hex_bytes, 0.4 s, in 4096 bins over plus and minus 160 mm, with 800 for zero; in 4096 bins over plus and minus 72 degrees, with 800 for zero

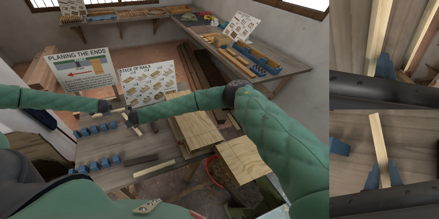R -224 767 533, -34 85 41, 76 0 64, 21. L -421 777 665, -18 81 56, -25 -59 77, 0. Base. Head 16 49. Camera 1580, 0 76 65, 100 0 0

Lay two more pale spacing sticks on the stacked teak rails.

7FD80052B800800800FFC7F683D728800800800FFF800800800800800
